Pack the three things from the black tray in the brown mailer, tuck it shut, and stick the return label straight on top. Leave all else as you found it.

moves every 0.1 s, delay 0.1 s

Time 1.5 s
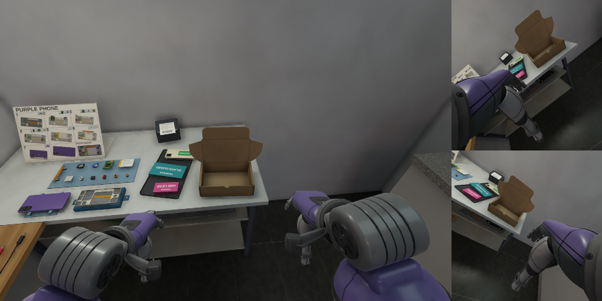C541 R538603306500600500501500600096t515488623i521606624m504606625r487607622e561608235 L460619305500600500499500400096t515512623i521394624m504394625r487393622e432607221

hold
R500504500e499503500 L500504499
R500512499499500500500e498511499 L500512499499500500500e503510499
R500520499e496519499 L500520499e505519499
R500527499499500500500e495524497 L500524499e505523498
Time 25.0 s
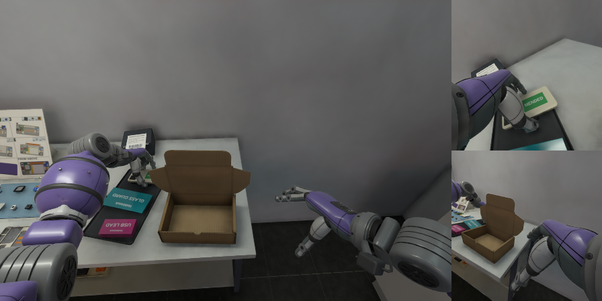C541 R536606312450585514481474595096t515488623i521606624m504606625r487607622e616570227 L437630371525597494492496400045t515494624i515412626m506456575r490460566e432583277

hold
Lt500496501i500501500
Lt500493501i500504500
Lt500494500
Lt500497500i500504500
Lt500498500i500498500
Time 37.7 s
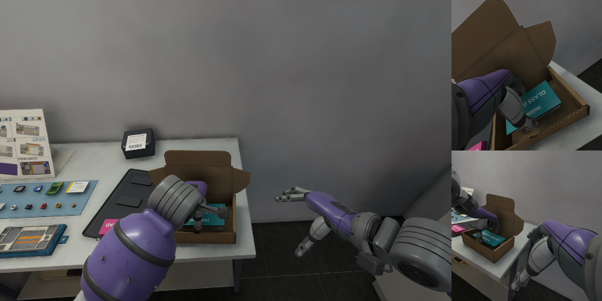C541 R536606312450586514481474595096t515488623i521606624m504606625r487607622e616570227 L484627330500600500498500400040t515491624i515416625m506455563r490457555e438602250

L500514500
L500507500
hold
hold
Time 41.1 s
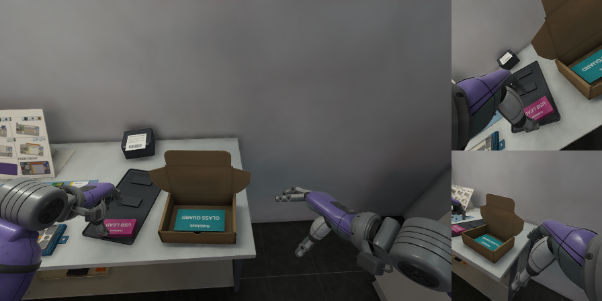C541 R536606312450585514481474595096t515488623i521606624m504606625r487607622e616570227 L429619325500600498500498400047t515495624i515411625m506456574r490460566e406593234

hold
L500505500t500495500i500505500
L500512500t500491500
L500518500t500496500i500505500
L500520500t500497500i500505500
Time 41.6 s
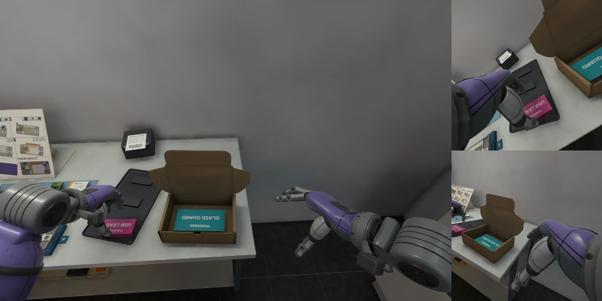C541 R536606312450585514481474595096t515488623i521606624m504606625r487607622e616570227 L429622325500600498500498400039t515489625i515415625m506456574r490460566e407593233

L500518500t500502500i500501500
L500516500t500496500i500504500r500500499
L500512500t500499500i500502500r499500500
L500508500r500500501
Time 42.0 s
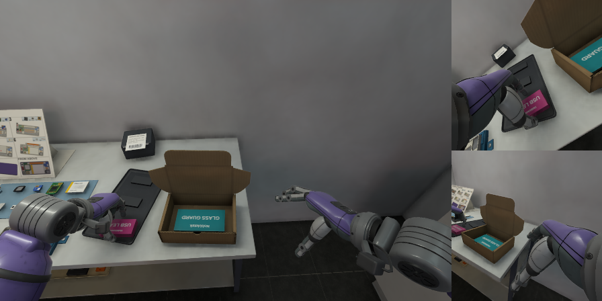C541 R536606312450585514481474595096t515488623i521606624m504606625r487607622e616570227 L429630325500600498500498400034t515487625i515420625m506456574r490460566e409595231

Lt500493499i500508499m500500499r500500499
Lt500499500i500502500m500500501r501500500
Lt500499500i500499500
Lt500502500m500500501r500500501
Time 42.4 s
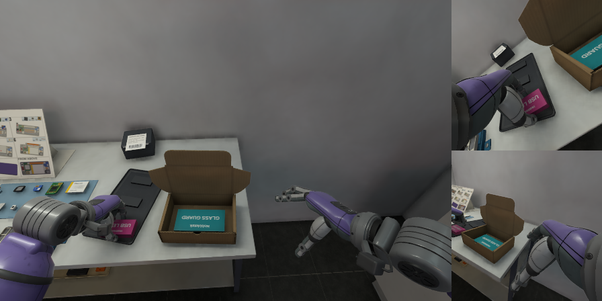C541 R536606312450585514481474595096t515488623i521606624m504606625r487607622e616570227 L429631325500600498500498400030t515485624i515423625m506456575r491460566e409595231

Lt500498500i500503500
Lt500495500i500505500
Lt500495500
Lt500495500i500505500
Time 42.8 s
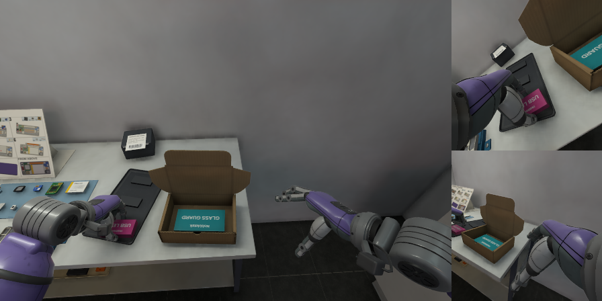C541 R536606312450585514481474595096t515488623i521606624m504606625r487607622e616570227 L429631325500600498500498400027t515482624i515425625m506456575r490460566e409595231

Lt500499500i500501500
Lt500496499i500505499m500500498r500500499
Lt501491498i501509498m500500497r500500497
Lt501489498i501511498m500500497
Lm500500497r500500497
L500497500t500489498i501511498m500500497r500500497
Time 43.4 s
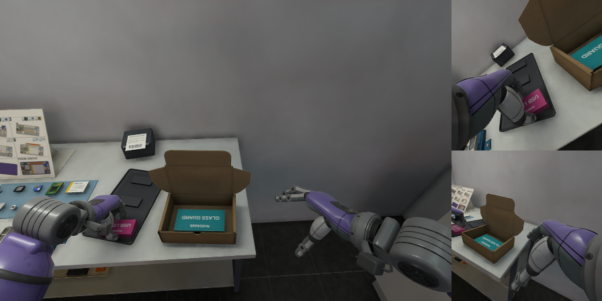C541 R536606312450585514481474595096t515488623i521606624m504606625r487607622e616570227 L429631325500600498500498400024t515481624i515427625m506456572r490460564e409595230

L500492500m500500497r500500497
L502483501m500500497r500500497
L505475502
L513470504m500500497r500499497
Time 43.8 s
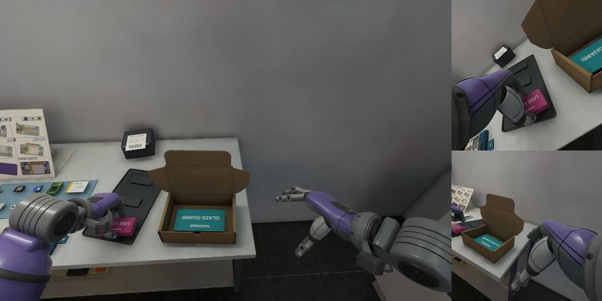C541 R536606312450585514481474595096t515488623i521606624m504606625r487607622e616570227 L430626325500600498500498400024t515480624i515427625m506456568r490460560e408594233

L524469506
L537476507500501500500m500500497r500499498
L547485507501501500500
L552494505m500499498r500499499
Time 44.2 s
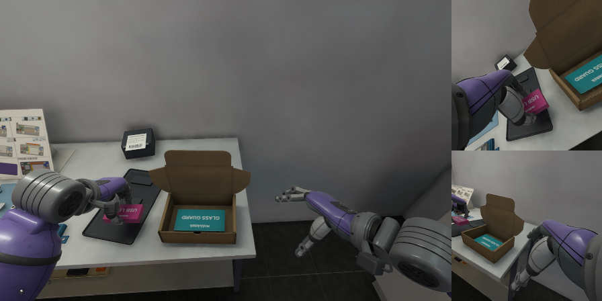C541 R536606312450586514481474595096t515488623i521606624m504606625r487607622e616570227 L440615327500600498500498400024t515480624i515427625m506456565r490459557e411595240

L556498504501501500500
L556500503
L555500503
L551500502
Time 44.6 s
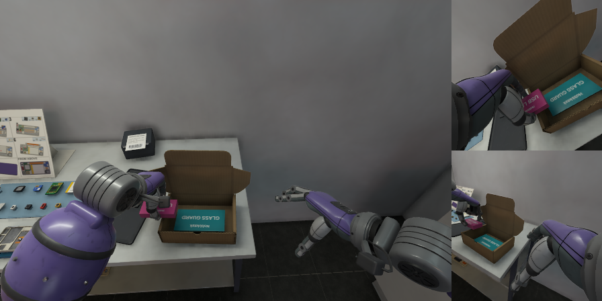C541 R536606312450586514481474595096t515488623i521606624m504606625r487607622e616570227 L465614329500600499499499400024t515480624i515427625m506455563r490458556e428600251

L546499502501501500500
L533500502
L522500501
L510500500
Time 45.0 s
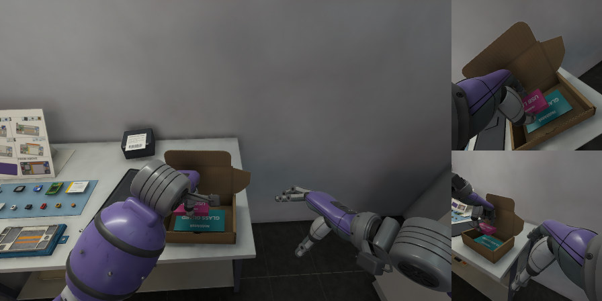C541 R536606312450586514481474595096t515488623i521606624m504606625r487607622e616570227 L482614330500600500498500400024t515480624i515427625m506455563r490458556e439601255

hold
hold
hold
L500507500
L500514501
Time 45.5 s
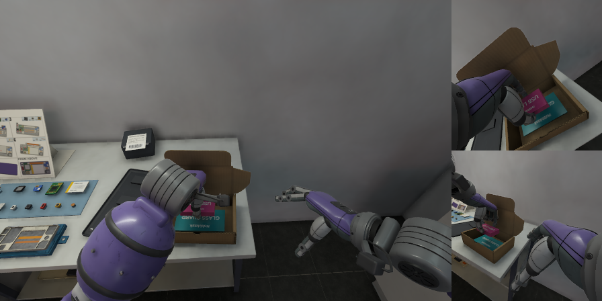C541 R536606312450585514481474595096t515488623i521606624m504606625r487607622e616570227 L484613330500600500498500400024t515480624i515427625m506455563r490458556e439601255

L500522501
L499526501
L499523500e495502493
L500516500
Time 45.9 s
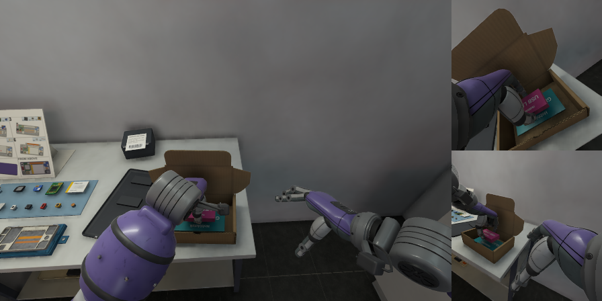C541 R536606312450586514481474595096t515488623i521606624m504606625r487607622e616570227 L484623330500600500498500400024t515480624i515427625m506455563r490458556e438602251

L500511500
L500506500
hold
hold
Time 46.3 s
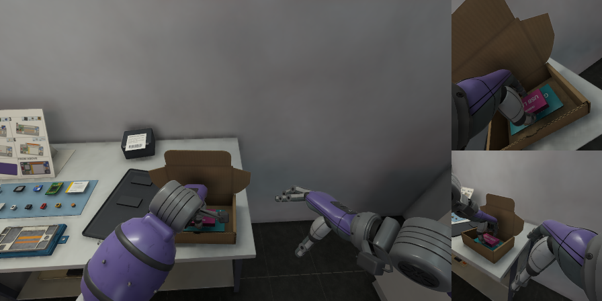C541 R536606312450585514481474595096t515488623i521606624m504606625r487607622e616570227 L484627330500600500498500400024t515480624i515427625m506455563r490458556e438602250

L500500501
hold
L500500500t501492499i501508499r500499499
Lt500497500i500503500r500499500
Lt500501500i500499500r500501500
Lt500501500i500499500r500501501
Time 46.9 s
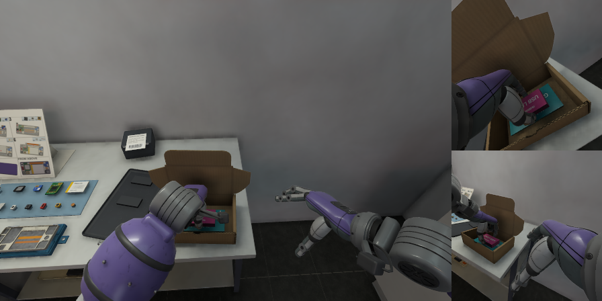C541 R536606312450585514481474595096t515488623i521606624m504606625r487607622e616570227 L484627330500600500498500400026t515482624i515426625m506455563r490458556e438602250

Lt500502500i500498500
Lt500502500i500498500
Lt500502500
Li500498500m500501503r500501502
L500499500m500501507r500501505
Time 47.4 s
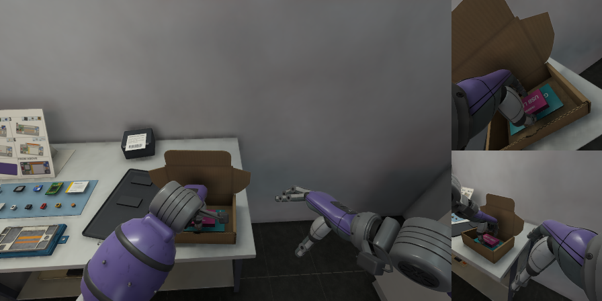C541 R536606312450585514481474595096t515488623i521606624m504606625r487607622e616570227 L484627330500600500498500400029t515483624i515424625m506455563r490458557e438602250

L500494500m500502507r500502506
L500487500i500499500m500500506r500501506
L498477499m500500504
L494469498500501498500m500499503r500500503
